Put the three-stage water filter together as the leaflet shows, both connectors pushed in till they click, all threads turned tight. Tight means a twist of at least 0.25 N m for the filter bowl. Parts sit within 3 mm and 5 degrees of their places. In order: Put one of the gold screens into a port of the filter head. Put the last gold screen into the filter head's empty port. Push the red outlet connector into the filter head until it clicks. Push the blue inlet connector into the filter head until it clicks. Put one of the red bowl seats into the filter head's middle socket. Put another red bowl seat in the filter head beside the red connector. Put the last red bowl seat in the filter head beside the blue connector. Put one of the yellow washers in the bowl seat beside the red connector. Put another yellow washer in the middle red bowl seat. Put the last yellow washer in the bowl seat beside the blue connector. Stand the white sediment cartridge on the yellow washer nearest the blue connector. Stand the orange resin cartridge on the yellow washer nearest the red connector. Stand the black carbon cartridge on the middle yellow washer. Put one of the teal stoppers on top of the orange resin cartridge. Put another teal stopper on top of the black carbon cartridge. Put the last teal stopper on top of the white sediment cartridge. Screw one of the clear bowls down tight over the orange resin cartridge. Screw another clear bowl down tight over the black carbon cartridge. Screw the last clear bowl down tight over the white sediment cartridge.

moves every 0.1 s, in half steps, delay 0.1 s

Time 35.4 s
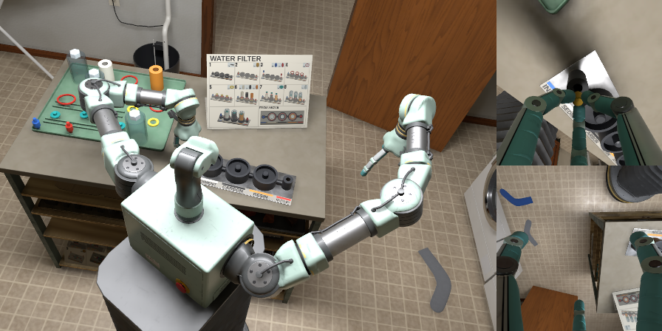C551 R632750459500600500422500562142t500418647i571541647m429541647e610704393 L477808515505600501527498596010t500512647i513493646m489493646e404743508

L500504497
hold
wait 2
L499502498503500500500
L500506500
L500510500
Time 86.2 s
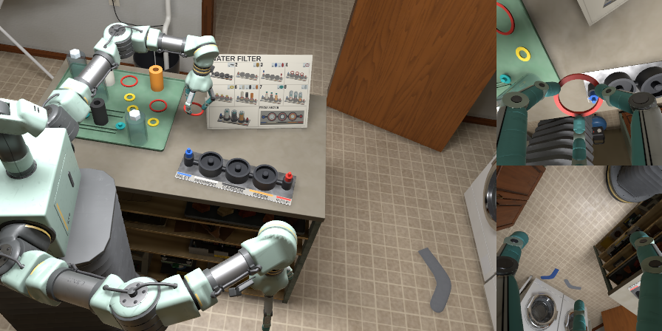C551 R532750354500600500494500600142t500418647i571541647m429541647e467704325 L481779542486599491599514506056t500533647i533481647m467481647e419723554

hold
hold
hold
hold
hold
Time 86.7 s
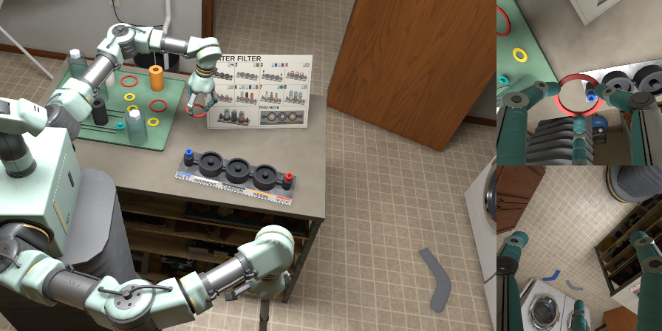C551 R531750353500600500495500600142t500418647i571541647m429541647e467704325 L482780541486599491599514506056t500533647i533481647m467481647e419724554

hold
hold
hold
L508504488502500499500
L520512475
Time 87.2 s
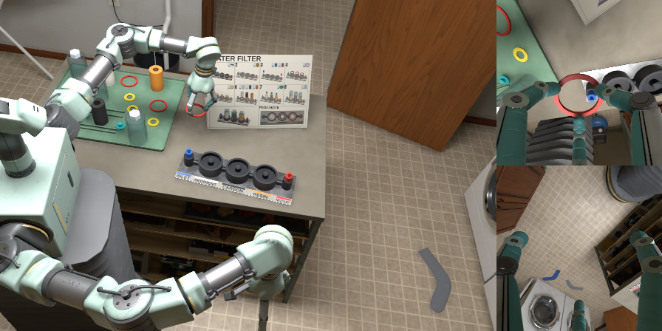C551 R531750353500600500495500600142t500418647i571541647m429541647e467704325 L482779541486599491599514506056t500533647i533481647m467481647e419724554

L539522459502500496500
L554532446503500495500
L569542433505500493500
R497498497 L577548424506500492500
L582550417505500490500
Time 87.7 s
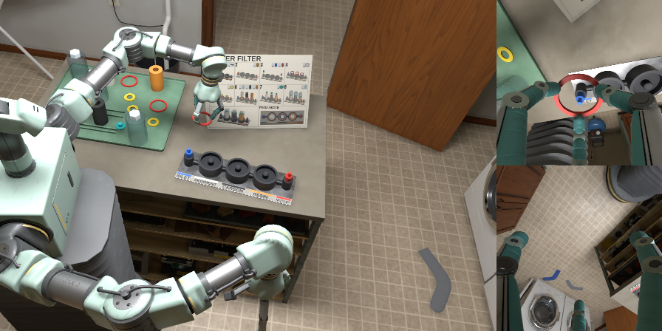C551 R531750353500600500495500600142t500418647i571541647m429541647e467704325 L491785533489599493599511506056t500533647i533481647m467481647e430726549

L583552416505500490500
L585554414505500490500
L586554416507500489500
L586554416507500489500
L583554419507500489500
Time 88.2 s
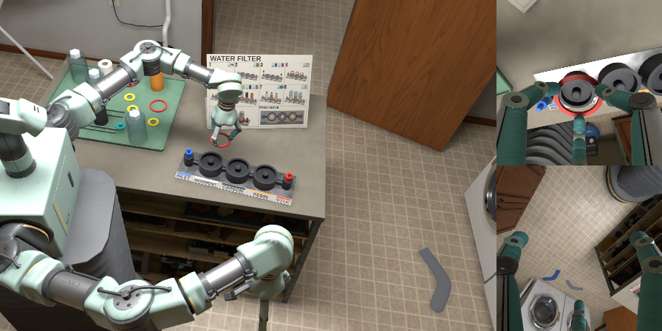C551 R531750353500600500495500600142t500418647i571541647m429541647e467704325 L507795519494600497600506506056t500533647i533481647m467481647e443730541

L572554428505500490500
L559554439
L539550459
L522542476502500496500
L509528489
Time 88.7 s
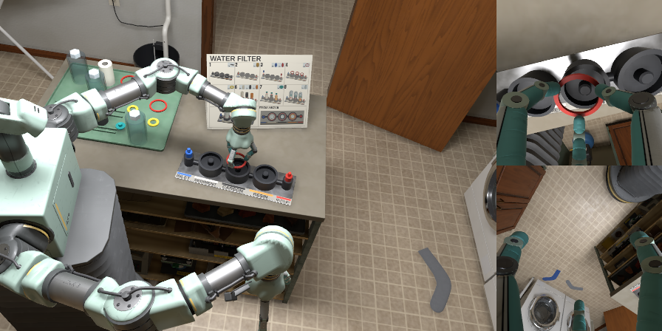C551 R531750353500600500495500600142t500418647i571541647m429541647e467704325 L522808505499600500600501506056t500533647i533481647m467481647e456737528

L502514496500500497500
hold
hold
hold
L497502500
L496506498
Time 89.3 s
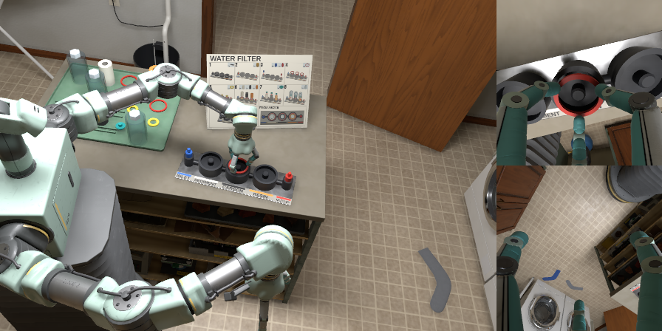C551 R531750353500600500495500600142t500418647i571541647m429541647e467704325 L523811504500600500600500506056t500533647i533481647m467481647e457739527

L496508498
L497508500
L497508500
L497508500
hold
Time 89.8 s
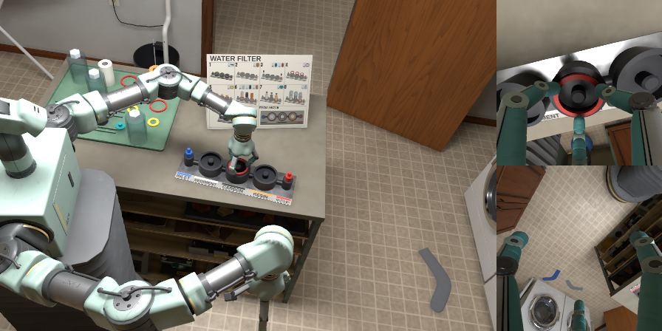C551 R531750353500600500495500600142t500418647i571541647m429541647e467704325 L523813504500600500600500506056t500533647i533481647m467481647e457740527

hold
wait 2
Lt500493498i489506497m511506497
Lt500503500i498501499m503501499
Lt500513500i507496500m493496500
Lt500517500i510493500m489494500
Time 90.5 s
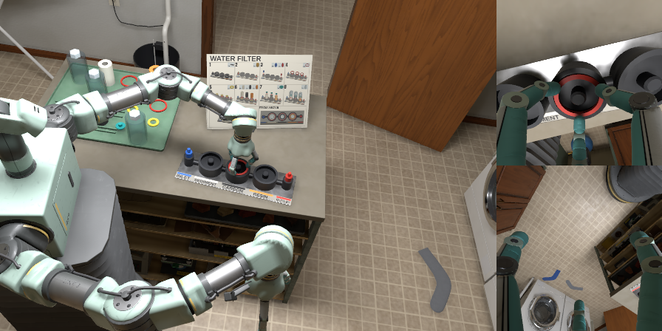C551 R531750353500600500495500600142t500418647i571541647m429541647e467704325 L523813504500600500600500506059t500537647i533481647m467481647e457740527

Li511493500m489494500
Li506496500
Li502499500
hold
L496488501
L493472504
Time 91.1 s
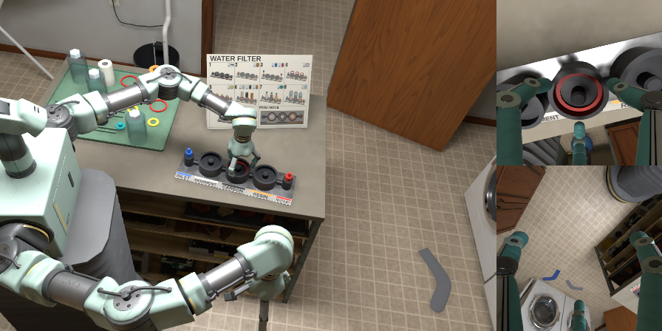C551 R531750353500600500495500600142t500418647i571541647m429541647e467704325 L523813504500600500600500506084t500550647i543475647m456475647e457740527

L479456518500498500500
L457448539500494500500
L434450564500492500500
L414454584500490500500
L402458597500490500500
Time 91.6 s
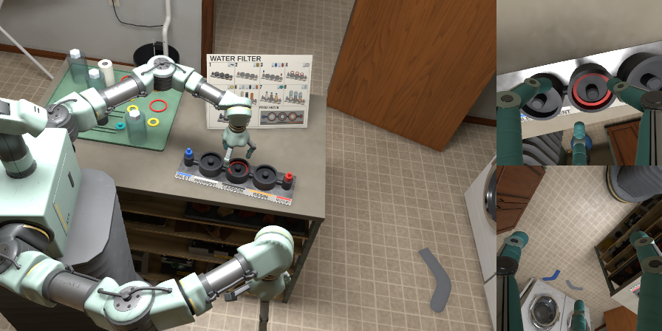C551 R531750353500600500495500600142t500418647i571541647m429541647e467704325 L515805512501600500600499510084t500550647i543475647m456475647e448735537

L395460602500488500500
L394460604500488500500
L394460604498488501500
L394460604500488503500
L394460604500490503500
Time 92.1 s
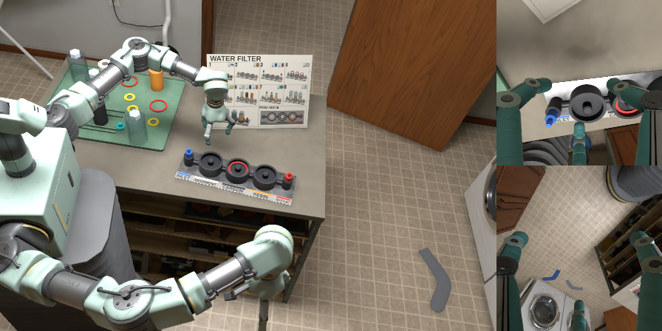C551 R531750353500600500495500600142t500418647i571541647m429541647e467704325 L497798531501600500599499517084t500550647i543475647m456475647e430732550

L393460602501490502500
L393462602500488500500
L394462601500488500500
L395462602500488500500
L395468602501488502500
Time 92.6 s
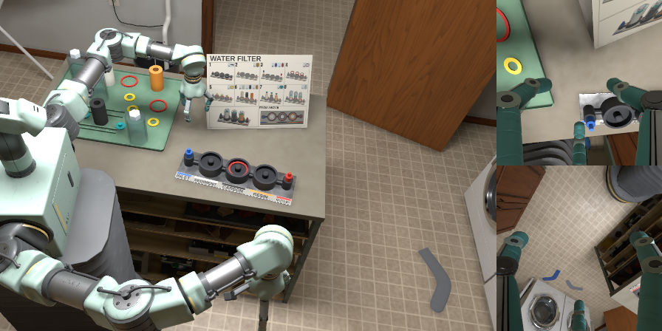C551 R531750353500600500495500600142t500418647i571541647m429541647e467704325 L474790554501600500597499525084t500550647i543475647m456475647e403733560

L394478604501488502500
L392492605501488502500
L392500605500488500500
L391506606500488500500
L391508606501488502500
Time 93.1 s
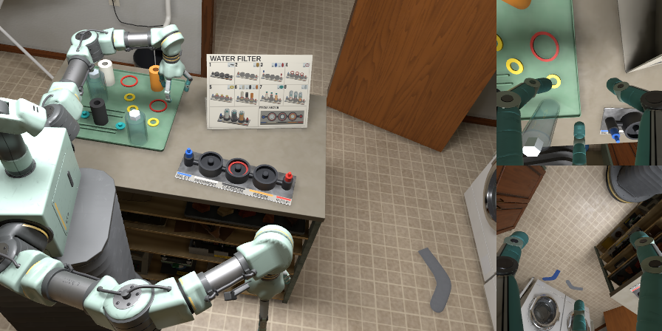C551 R531750353500600500495500600142t500418647i571541647m429541647e467704325 L453788575501600500594499533084t500550647i543475647m456475647e384739562

L391510606501488502500e437530494
L391510603501488502500
L392512605500488500500
L392512605501488502500
L391510606501488502500
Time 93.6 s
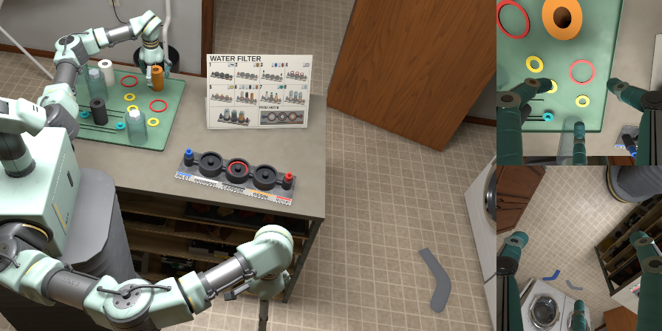C551 R531750353500600500495500600142t500418647i571541647m429541647e467704325 L434791594501600500592500540084t500550647i543475647m456475647e373743561

L390510605501488502500
L391516603503490500500e492504499
L396528600503490500500
L408552589503490500500
L425584572500492500500
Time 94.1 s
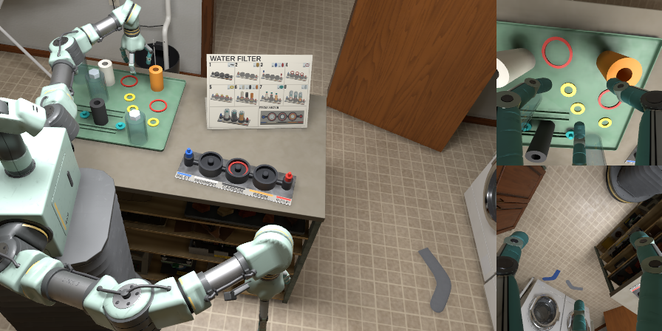C551 R531750353500600500495500600142t500418647i571541647m429541647e467704325 L413795615500600500588500547084t500550647i543475647m456475647e369744560

L443604554501494502500
L457608539
L469592529503496500500e536520499
L479570518e531518500
L487544509e524512500
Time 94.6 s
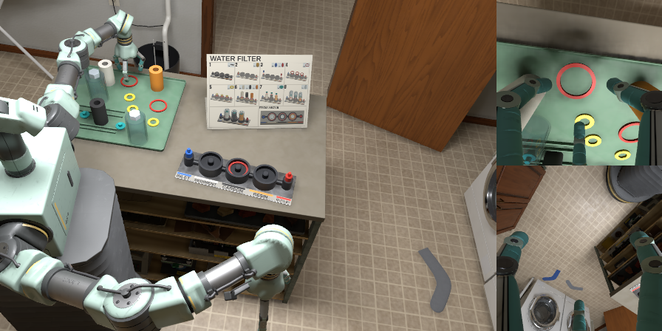C551 R531750353500600500495500600142t500418647i571541647m429541647e467704325 L403816625500600499586501550084t500550647i543475647m456475647e376747561

L493522504
hold
L497500497
hold
hold
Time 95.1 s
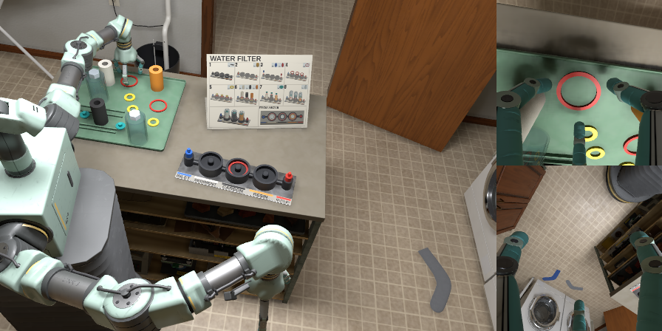C551 R531750353500600500495500600142t500418647i571541647m429541647e467704325 L403820626500600500586500551084t500550647i543475647m456475647e378748561

hold
hold
hold
L496494493
hold
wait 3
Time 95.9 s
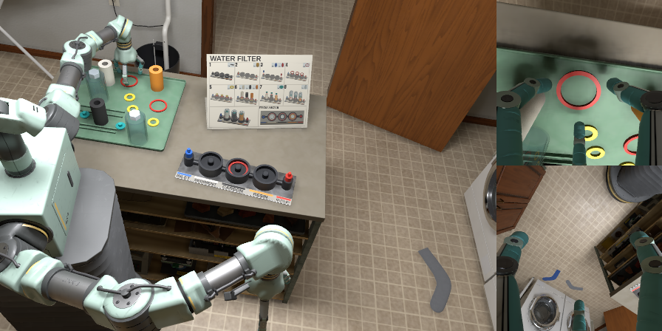C551 R531750353500600500495500600142t500418647i571541647m429541647e467704325 L403820626500600500586500551084t500550647i543475647m456475647e377748561

hold
L498514494
L498528494e512494498
L498528494e513492500
L496516495502498499500e511490504
Le504498502
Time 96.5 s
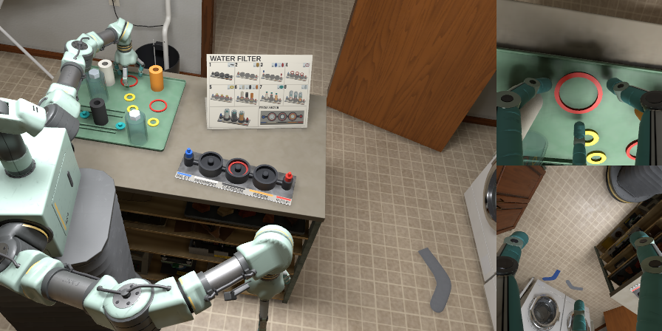C551 R531750353500600500495500600142t500418647i571541647m429541647e467704325 L403823625500600500586500550084t500550647i543475647m456475647e378748561

hold
hold
hold
hold
Lt500496500i497502500m504502500
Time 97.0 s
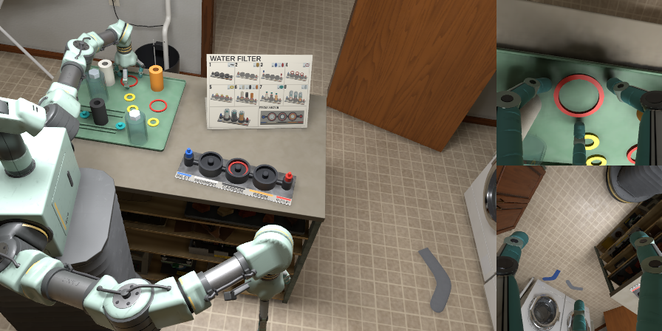C551 R531750353500600500495500600142t500418647i571541647m429541647e467704325 L403824625500600500586500551084t500550647i543475647m456475647e378748561

Lt500495500i496503500
Lt500495500i496503500m504502500
Lt500495500i496503500m504502500
Lt500495500i495502500m504502500
Lt500495500i495502500m504502500
Lt500495500i495502500m505503500
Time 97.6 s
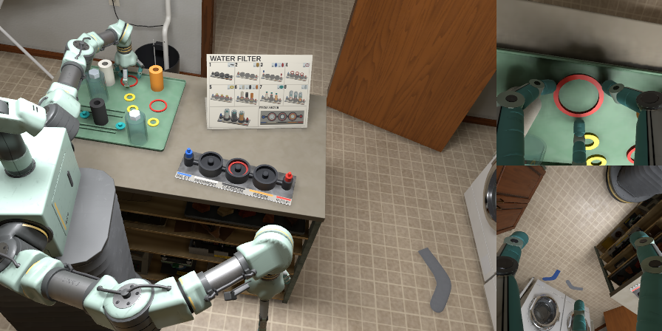C551 R531750353500600500495500600142t500418647i571541647m429541647e467704325 L403824625500600500586500551070t500543647i538479647m462478647e378748561

Lt500495500i495503500
Lt500495500i495503500m505503500
Lt500495500i495503500m505503500
Lt500495500i495503500m505503500
Lt500499500i499501500m501501500
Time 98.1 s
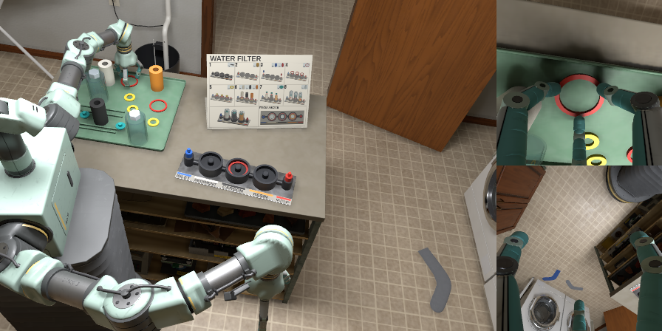C551 R531750353500600500495500600142t500418647i571541647m429541647e467704325 L403824625500600500586500551056t500535647i531482647m467481647e378748561

Lt500496498i494504498m506503498
Lt500492498i490506497m510506497
Lt500490497i487508496m513507496
L497494497
L497490497
L499474496
L499456493500502500500
L502430487
L506408482
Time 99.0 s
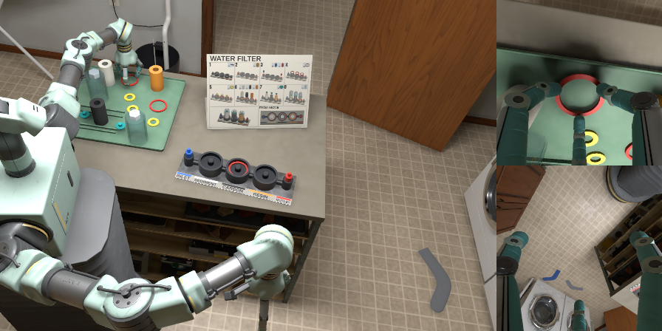C551 R531750353500600500495500600142t500418647i571541647m429541647e467704325 L403821625500600500586500551056t500535647i531482647m468481647e375747561

L512386474
L520372465
L534380445
L547396423
L562428403
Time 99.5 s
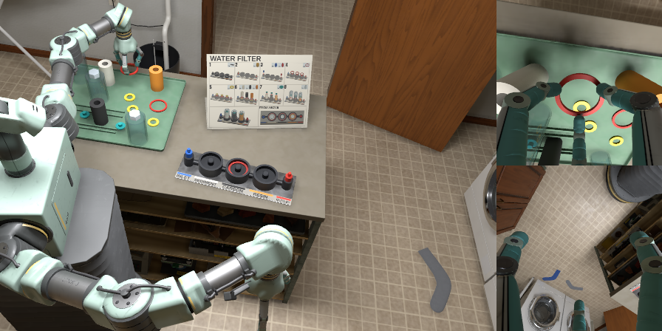C551 R531750353500600500495500600142t500418647i571541647m429541647e467704325 L406802620500600500586500550056t500535647i531482647m468481647e368743560

L568460389e478502495
L573494385e489516496
L572522384
L570550388
L565568394
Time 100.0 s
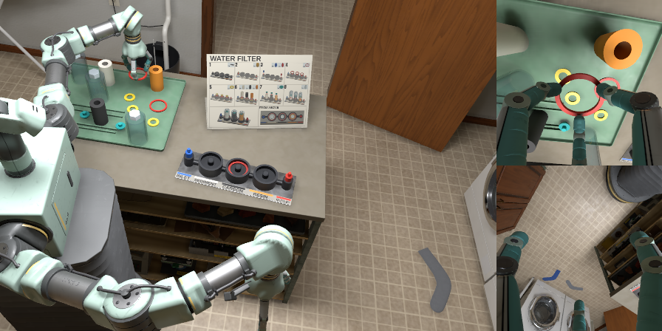C551 R531750353500600500495500600142t500418647i571541647m429541647e467704325 L419794601500600501586500551056t500535647i531482647m468481647e362744559

L557574407
L549568419
L538554436
L528540453e518512503
L517524470
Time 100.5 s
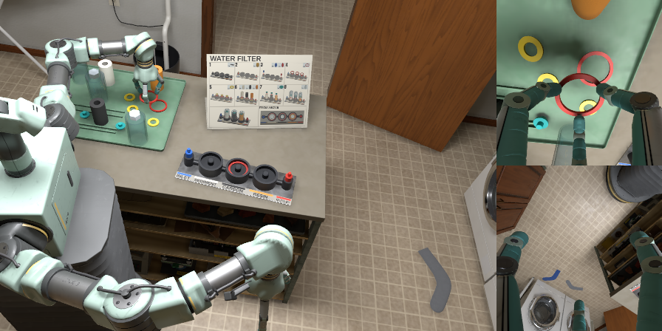C551 R531750353500600500495500600142t500418647i571541647m429541647e467704325 L432809582500600501586500550056t500535647i531482647m468481647e365747559

hold
hold
hold
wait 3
L497496500
L498498501
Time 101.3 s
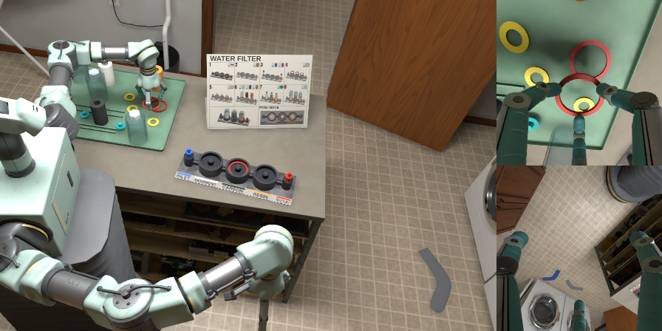C551 R531750353500600500495500600142t500418647i571541647m429541647e467704325 L433811580500600500586500550056t500535647i531482647m468481647e365748559

hold
hold
hold
hold
B506498507
B516495521
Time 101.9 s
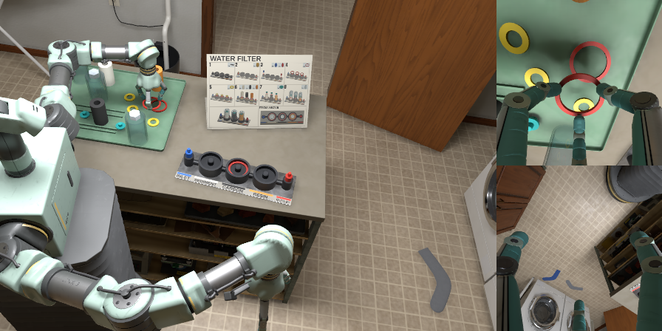C551 R531750353500600500495500600142t500418647i571541647m429541647e467704325 L433812580500600500586500551056t500535647i531482647m468481647e366748559

B528491537
B538488550
B546486559
B549486563
B548486563
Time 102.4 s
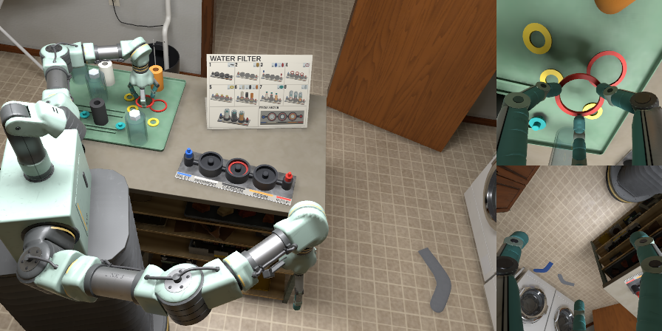C551 R554750371500600500481500598142t500418647i571541647m429541647e495704336 L425812583500600500578500562056t500535647i531482647m468481647e362748553

B544487558
B537489548
L490496498 B526492535
B514495519
hold
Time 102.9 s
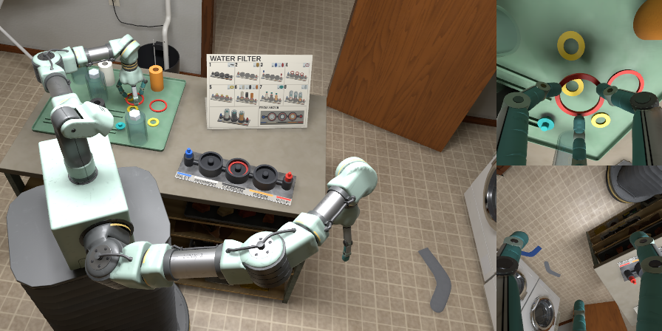C551 R582750402500600500462500593142t500418647i571541647m429541647e529704354 L415812585500600500565500576056t500535647i531482647m468481647e357749543

hold
hold
hold
hold
hold
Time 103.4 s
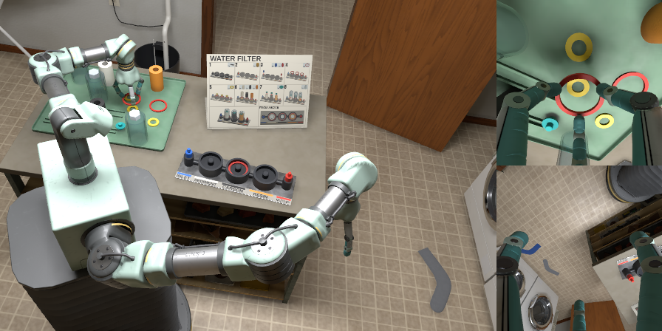C551 R581749403500600500462500592142t500418647i571541647m429541647e531704356 L413812584500600500564499577056t500535647i531482647m468481647e357748542

hold
hold
hold
hold
hold
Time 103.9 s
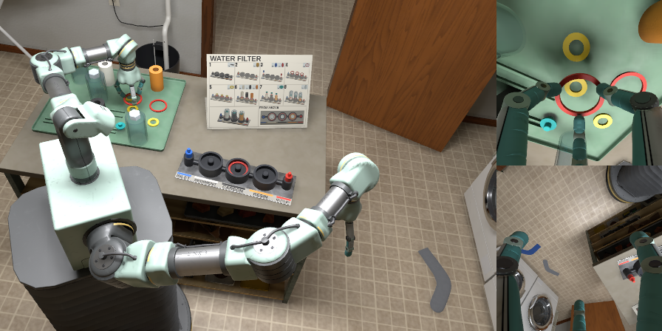C551 R582750404500600500462500592142t500418647i571541647m429541647e531704356 L414812585500600500564500577056t500535647i531482647m468481647e357748542

hold
L514494488
L530488477
L554484459
L575478446
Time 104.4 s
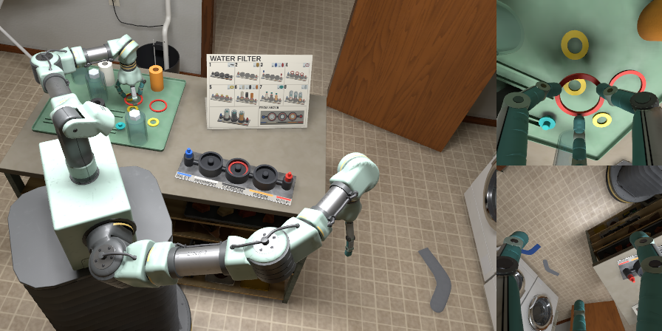C551 R582750404500600500462500592142t500418647i571541647m429541647e531704356 L415811584500600500564500577056t500535647i531482647m468481647e357748543

L596474434
L608472426
L615470423
L618470420
L619470417
